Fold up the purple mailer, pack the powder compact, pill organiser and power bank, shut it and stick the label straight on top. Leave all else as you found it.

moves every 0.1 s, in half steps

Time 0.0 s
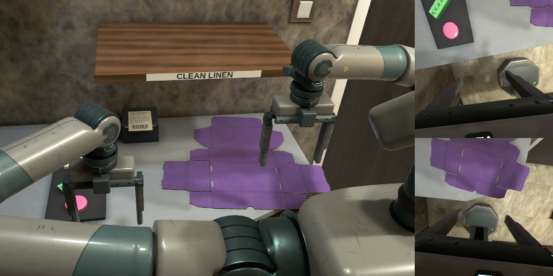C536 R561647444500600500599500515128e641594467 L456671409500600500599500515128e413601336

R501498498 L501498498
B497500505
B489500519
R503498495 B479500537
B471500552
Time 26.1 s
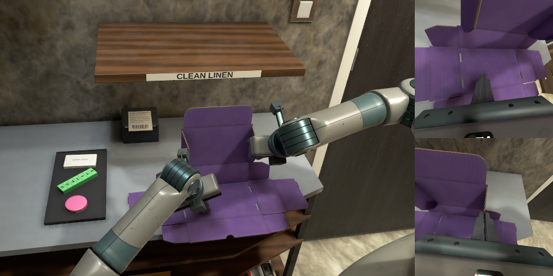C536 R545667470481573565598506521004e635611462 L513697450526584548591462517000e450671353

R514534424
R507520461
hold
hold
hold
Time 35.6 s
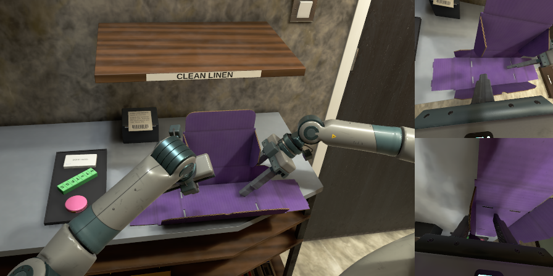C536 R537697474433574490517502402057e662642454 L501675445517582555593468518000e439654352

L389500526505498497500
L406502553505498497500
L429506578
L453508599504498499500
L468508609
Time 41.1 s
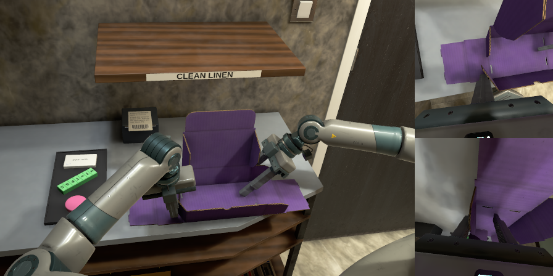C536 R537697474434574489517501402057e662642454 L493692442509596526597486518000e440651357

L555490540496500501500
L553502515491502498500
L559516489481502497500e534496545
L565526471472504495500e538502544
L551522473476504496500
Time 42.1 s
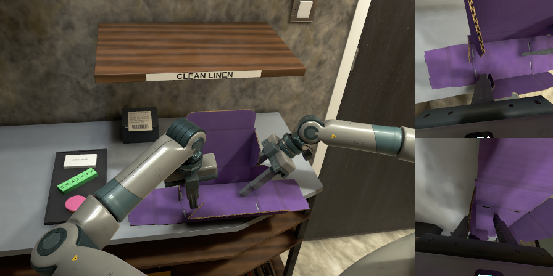C536 R537697474433574489517501402057e662642454 L503688445510597521597486518000e447648368

L491410480518498508508
L494434491523498511507
L486466510531498515500
L481486523535496518520
L479502532540496519500
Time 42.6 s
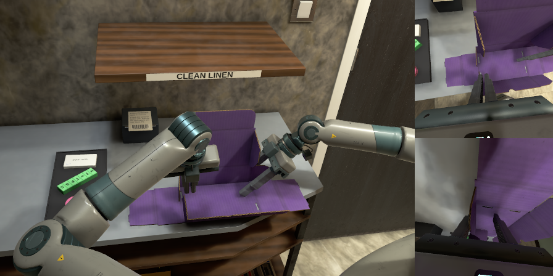C536 R537697474433574489517501402057e662642454 L500674445500592540598492518018e442643364

L481510540542498518518
L480518544539498517500
L485524545535500516500
L489518532523500511500
L496510516
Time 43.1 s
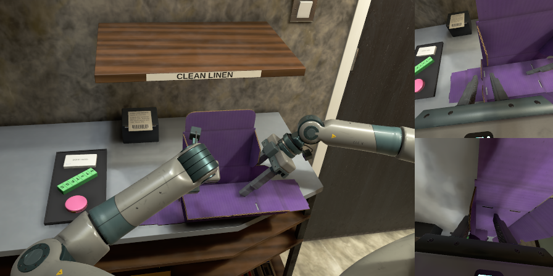C536 R537697474433574489517501402057e662642454 L497678454489577563598500518036e442650360

hold
hold
hold
L497526519500498500500
L494550541e515520509
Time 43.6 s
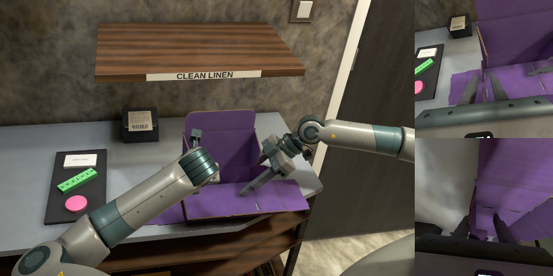C536 R537697474433574489517501402057e662642454 L496679455488575565598500518036e442651359

L493568553e522526513
L491566554
L489564546
L491560539
L494550524
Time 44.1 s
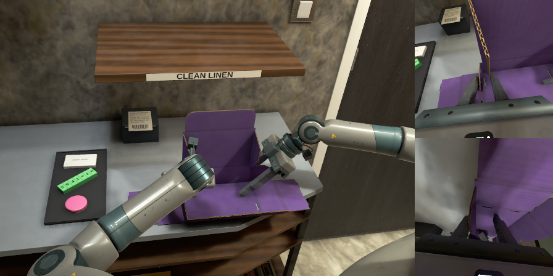C536 R537697474433574489517501402057e662642454 L495694466488576564598500519036e446657362

L498538509
L500522500
L500514498500500500478
hold
hold
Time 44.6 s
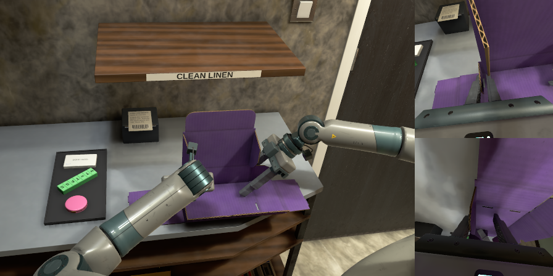C536 R537697474433574490517502402057e662642454 L495697468488575565598500519015e447660361

hold
L498514499498500499485
hold
L506516499
L506520499
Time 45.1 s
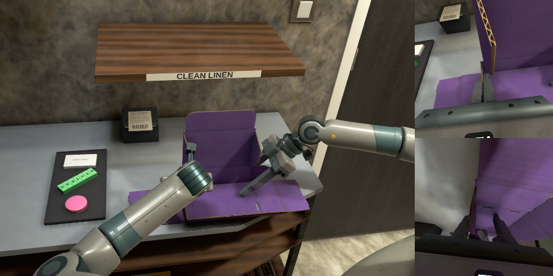C536 R537697473434574489517502402056e662642454 L494697468487574566598500519002e447660360

L505524497496500499500
hold
hold
hold
R522502505508500498514
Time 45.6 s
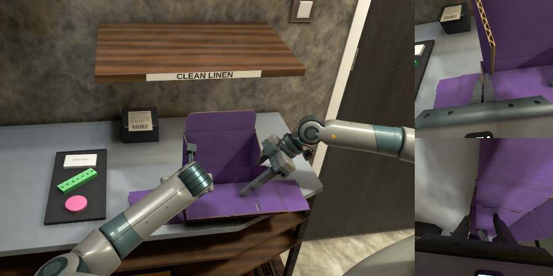C536 R537697473434574490517502402056e662642454 L494697468487574566598500520002e447660360

R544472512513500501500
R572444517522498505500 L505526497491502498500
R582418521532496511496 L503526497487500497500
R582418521535494510500
R571428521537492507489
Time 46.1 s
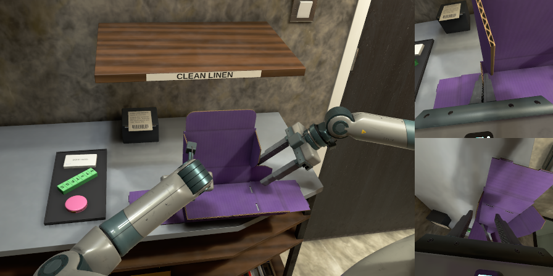C536 R552684477430571503519522404056e678636450 L494697468487575565598500520002e447660361

R553446524537490499500
R536464522537488491489
R522478521535488485500
R516488521532488482489e496474507 L503526497
R512490522532486480500
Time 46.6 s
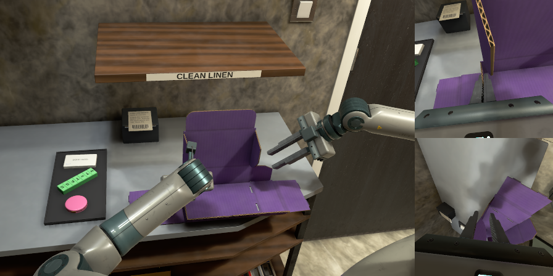C536 R560677482435574517530545416034e685630447 L494697468487575565598500520002e447660361

R512492522534486479488
R509490520534486479500
R511492520534488479488
R511492520534488479500
R511492520532488480500
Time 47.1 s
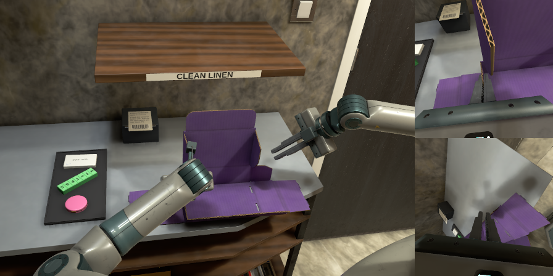C536 R562675487444577530546559434010e683626449 L494697468487575565598500520002e447660361

R506494515523490486500
hold
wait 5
R498502500
hold
hold
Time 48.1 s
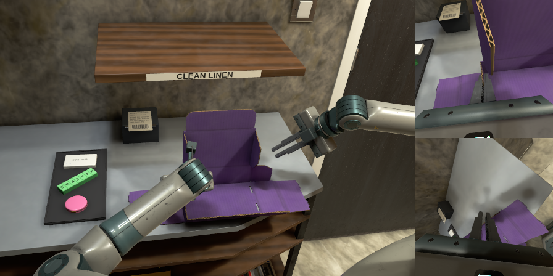C536 R563675488447578534551562440010e682625450 L494697468487575565598500520002e447660361

hold
R491502506508496492503
R483506515516492482497
R474508519523490476500
R472508521525488475495
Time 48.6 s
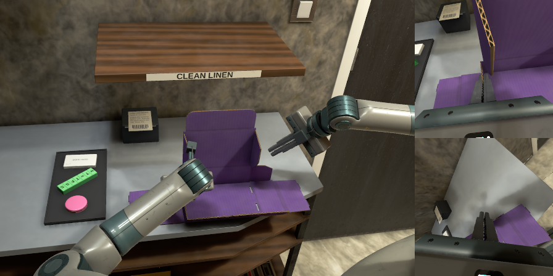C536 R560676490453579540560561448000e676624452 L494697468487575565598500520002e448660361

R474514519525488475500
R475522517523488476500
R482548511520490481500e452510514
R491568498515492486500
R508564465512488489500
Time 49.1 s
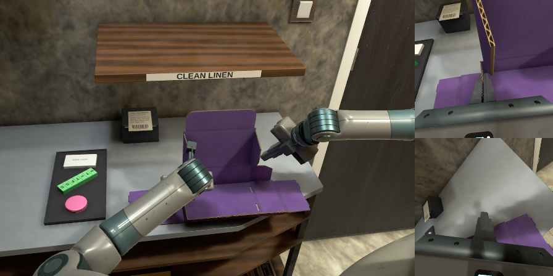C536 R556685493462579548573558463000e666626456 L494697468487575565598500520002e448659361

R518544432511482487500
R511524413513478484500
R496514410512474483500
R471510427516474483500
R452504448518474483500
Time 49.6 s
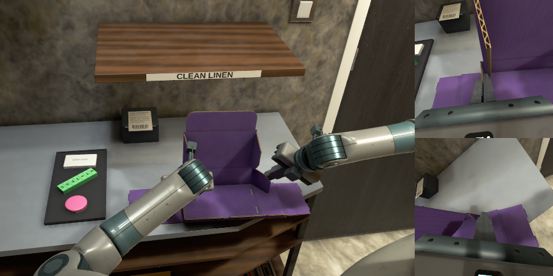C536 R555689475462578550584552484000e665629456 L494697468487575565598500520002e448660361

R437508462522476482500e417498523
R430510474522478482500e408502521
R431514488522478482500e411502516
R435512504520478483500e422500511
R443508519518478483500e438490509
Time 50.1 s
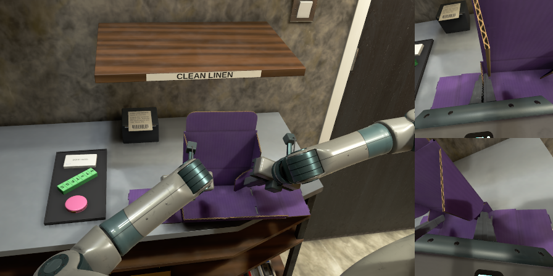C536 R541692472463574557591540507000e647629460 L494697468487575565598500520002e448660361

R453502528513480484500
R469496526508486490500
R488492511503492495500
R526478479500496498500
R556458453495496497500
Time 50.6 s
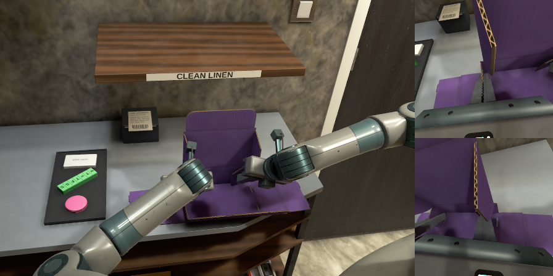C536 R538690473463574556593534516000e642626461 L494697468487575565598500520002e448660361

R569440439483494492500
R563436439471490485500
R557444440464488480500
R557456438461488477500
R564474434461490477500
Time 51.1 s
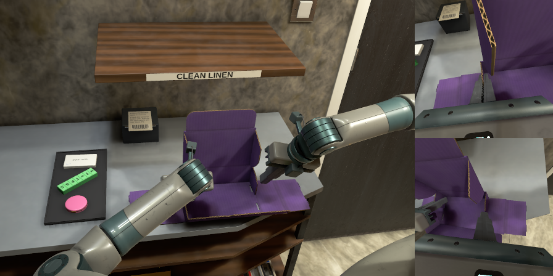C536 R552678460469588537595526517000e653613460 L494697468487575565598500520002e448660361

R568488427463490474500e527462493
R566502409467492477500e519472495
R556510393472494480500
R542518388480496485500
R530530398485498489500
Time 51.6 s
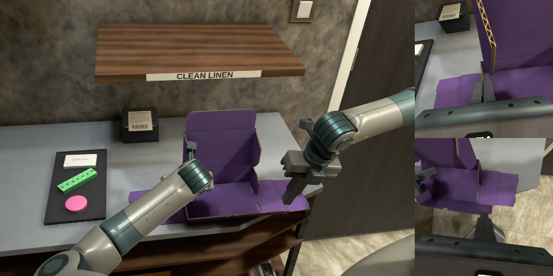C536 R565679439482597516597516518000e656608459 L494697468487575565598500520002e448660361

R518564432
R509592469495500497500e488558503 Le505502505
R503592497
R501568518
R499540554504500501500
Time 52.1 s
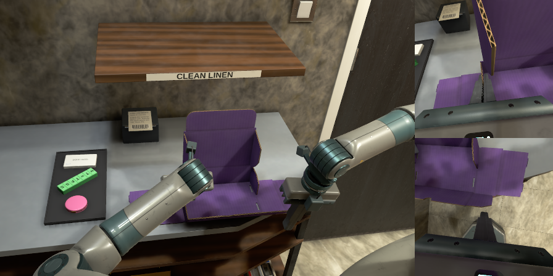C536 R566695435483598513597514517000e654618460 L494697468487575565598500520002e448660361

R494516590511502501500
R470490600515502502500
R438466590515502502500
R417466564e433476513 L503526495491502498500
R412476543502500500500e425480513
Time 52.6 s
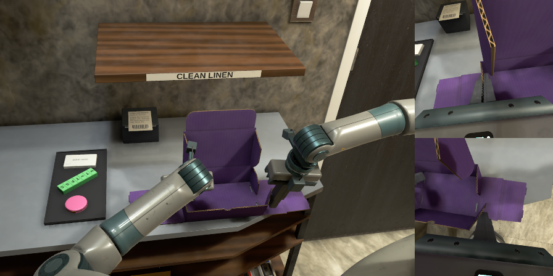C536 R556692453483596521598514517000e651616460 L494697468487575565598500520002e448660361

R426488519496500499500
R440502499490498500500
R444518473479496497500
R445530454470496495500
R459528459476496496500
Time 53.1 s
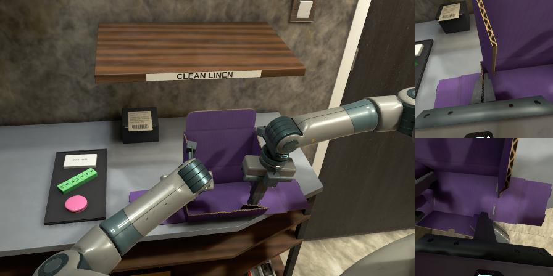C536 R543695450485599507598513517000e636617462 L494697468487575565598500519002e447660361

R480512478489498499500
R516476515511500503500
R541444539526500506500
R540420529526486504500
R527412501514470499510
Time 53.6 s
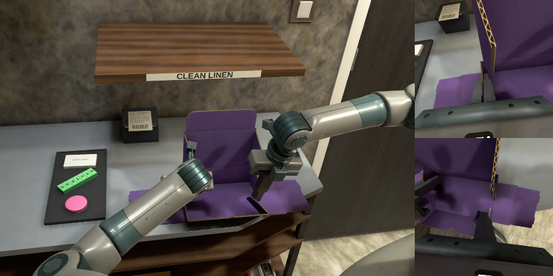C536 R547686453483597516596513523000e640613462 L494697468487575565598500519002e447660361

R512422481504460493508
R509438477503456489507e497450497
R508458482505456488500e495460497
R509472487510456489521
R512484491510458491500
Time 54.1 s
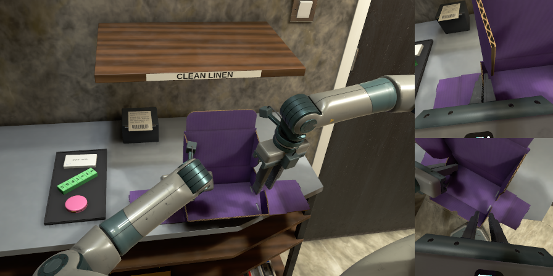C536 R549675449484597516584505554029e641603461 L494697468487575565598500519002e447660361

R513490493512458491513
R511492495512458491500
R510492498514458490515
R508494498512458491500
R508496498512458491516
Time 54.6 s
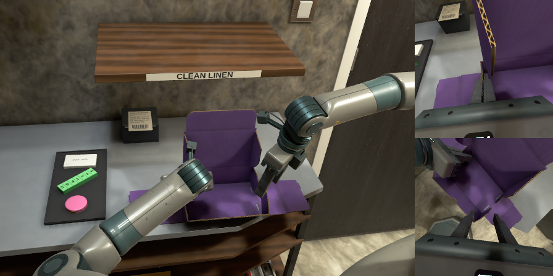C536 R551673448485597520562493578071e641600461 L494697468487575565598500519002e447660361

R506498499512458489500
R506498499512458489517
R504498501511458487500
R503498503511458487518e491484498
R501500504511458487500
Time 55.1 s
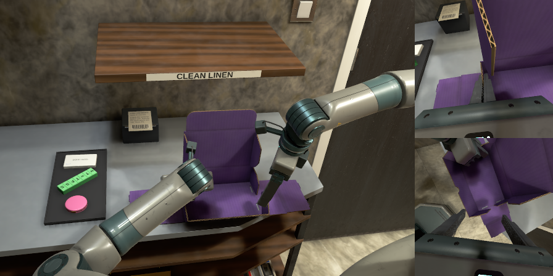C536 R552673448487596524532481593108e640598460 L494697468487575565598500519002e447660361

R501502504511458487517
R500502502511458485500
R500502502511460485500
R500500502508472490500
hold
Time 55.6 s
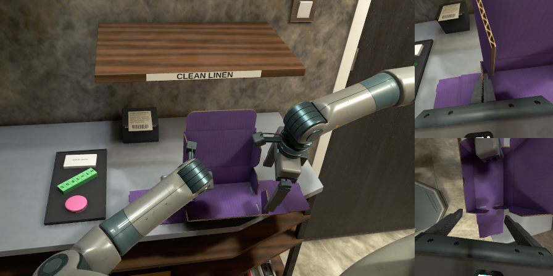C536 R552673449489595528503472596125e638596460 L494697468487575565598500519002e447660361

hold
hold
hold
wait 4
R501534498
R501562498500502500493
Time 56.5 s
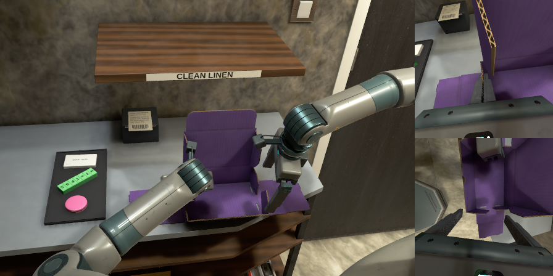C536 R552676449489595528502472596125e638596460 L494697468487575565598500519002e447660361

R498566509498502500500
R492542525498500500487
R484518543496498501500
R481510554
R479514557500498502500
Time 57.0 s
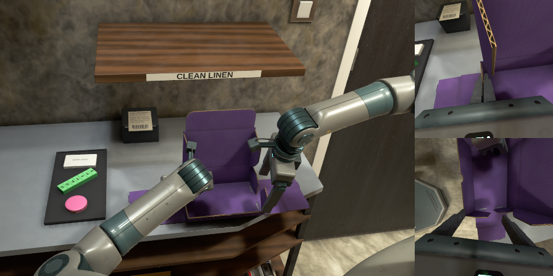C536 R551682454489597523501477597108e638602461 L494697468487575565598500520002e448660361

R482524550
R485536539
R488546528512502505497
R487552522514496505497
R485556522518492506500e497526503
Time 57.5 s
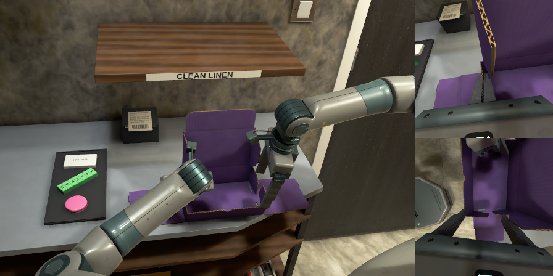C536 R550682455489598516495483599107e639603461 L494697468487575565598500520002e448660362

R484554527520494505500e490522502
R487552530
hold
hold
R495506505498500500500 L496506507500500500500
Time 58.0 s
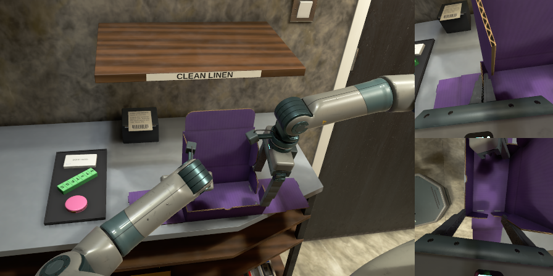C536 R549681457487598516490483598106e639602461 L493697468486575565598500521002e448660362

R497508503
hold
hold
R502498500511502503500 L501508496500500500500
hold
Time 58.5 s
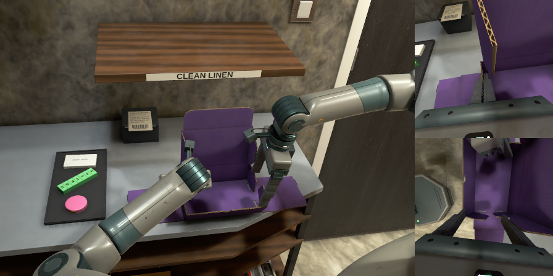C536 R548682457488598514490485598105e639602461 L492697469486575565598500521002e447660362

hold
hold
L503514495
L503520495
R500494502504500501500 L503522495
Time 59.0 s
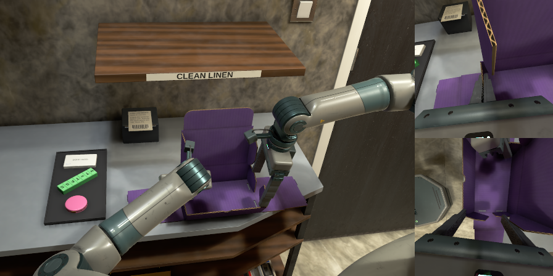C536 R548682457487598515490484598105e639602461 L492697469486574565598500521002e448660361

R501490504
R500494508509504502500
R499504513511506501500
R500514515513508503500
R499520519515508502500
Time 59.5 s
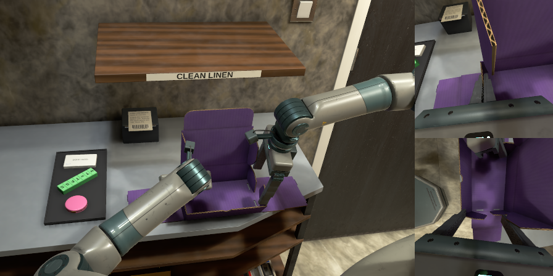C536 R549681458487597520493479597105e639601461 L492697469486574566598500521002e448660361

R499528521516508504500
R498534523516508504500
R497542521
R497552519513504503500
R494558518513496503500
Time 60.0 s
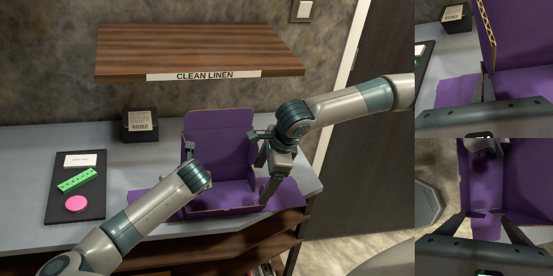C536 R549680459486596523496476597105e639601461 L492697469486574566598500521002e448660361

R492564518515492502500
R493562522517494502500
hold
R497506505498500500500 L498506507500500500500
hold
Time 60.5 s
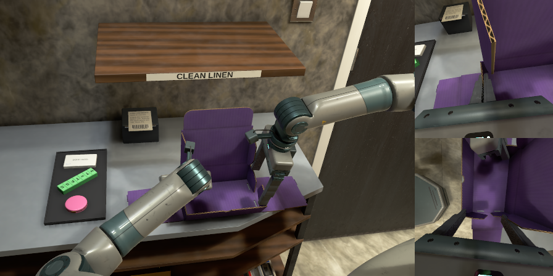C536 R548681458486598515489483598105e639602461 L492697469486574565598500521002e448660361

hold
R501500504513502503500 L498506500
hold
L500506498500500500500
hold
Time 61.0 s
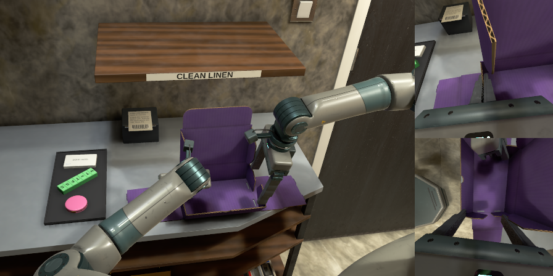C536 R547681458485597519491479597105e640601461 L492697470486574565598500521002e448660362

L501508498
L501514498
R500502502 L501520498
R500496502
R501494504504502501500
